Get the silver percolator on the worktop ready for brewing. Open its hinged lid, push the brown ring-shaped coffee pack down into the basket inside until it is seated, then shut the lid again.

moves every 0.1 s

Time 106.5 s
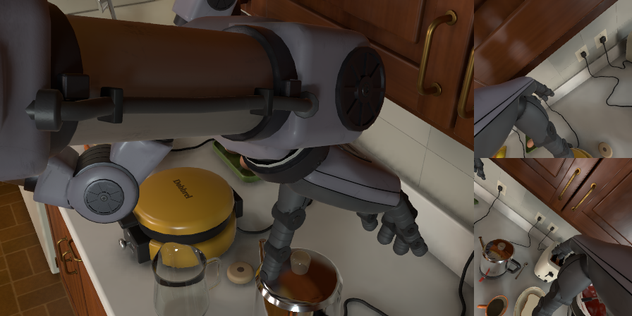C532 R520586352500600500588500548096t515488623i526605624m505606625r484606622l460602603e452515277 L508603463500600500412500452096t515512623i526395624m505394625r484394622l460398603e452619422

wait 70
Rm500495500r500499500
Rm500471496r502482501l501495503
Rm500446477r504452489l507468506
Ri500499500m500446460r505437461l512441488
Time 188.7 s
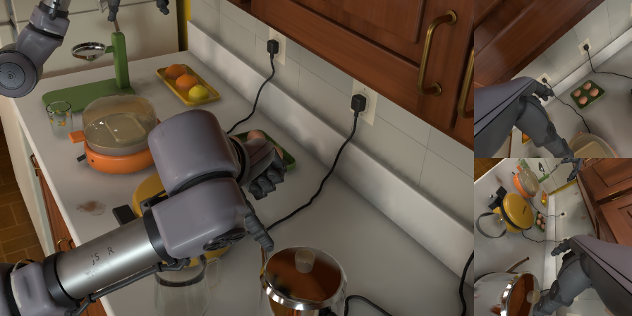C532 R507616404549587508497492600067t515491624i526602626m505544574r489540566l473538559e422613358 L445603558500600500411500454096t515512623i526395624m505394625r484394622l460398603e389619518

R484475498i500503499
R490485499t500499500
hold
hold
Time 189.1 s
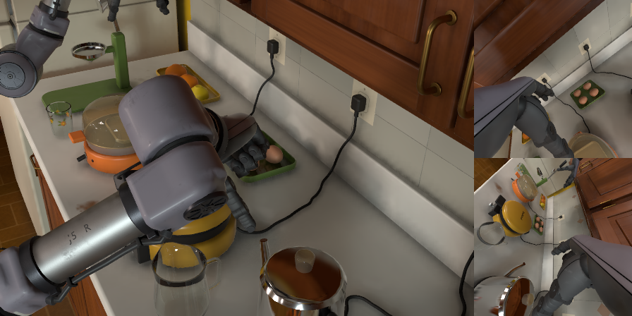C532 R502609404549587508497492600071t515488623i526604625m505544574r489540566l473538559e420609355 L445603558500600500411500454096t515512623i526395624m505394625r484394622l460398603e389619518

hold
hold
hold
hold
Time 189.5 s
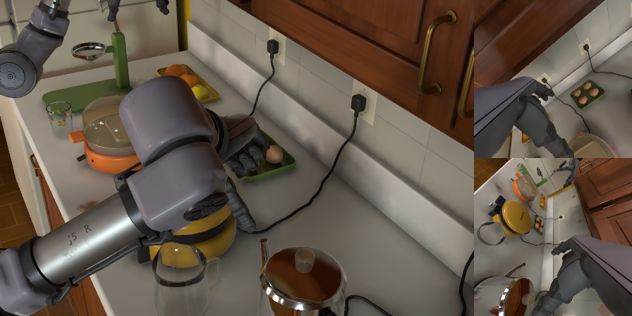C532 R502609404549587508497492600070t515488623i526603625m505544574r489540566l473538559e420609355 L445603558500600500411500454096t515512623i526395624m505394625r484394622l460398603e389619518

hold
hold
hold
hold
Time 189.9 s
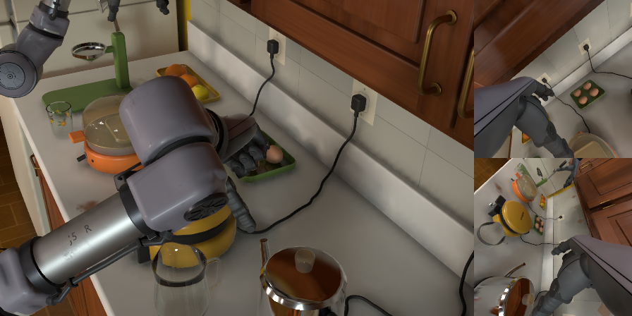C532 R502609404549587508497492600070t515488623i526603625m505544574r489540566l473538559e420609355 L445603558500600500411500454096t515512623i526395624m505394625r484394622l460398603e389619518

done
